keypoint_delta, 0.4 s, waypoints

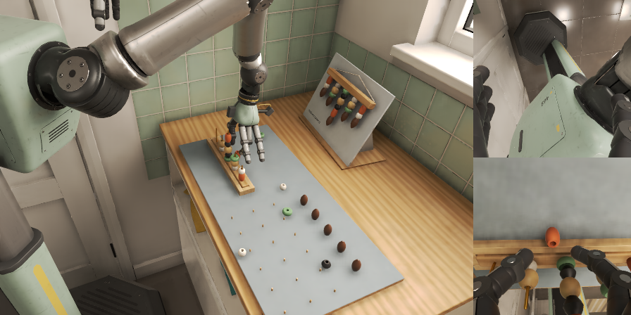R 7 665 889, -19 97 -14, 49 -3 -87, 41, tips 0 -30 145, 23 103 129, 0 28 147, -23 101 131. L -282 247 783, -10 98 -19, 23 -16 -96, 126, tips 0 76 145, 23 -74 147, 0 -74 147, -23 -74 147. Camera 728, 1 63 78, 100 -1 0

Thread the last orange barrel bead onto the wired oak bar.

R502518499504501493497501506t500505500i500501500m500495500r500502498 L500500500500500500499500500
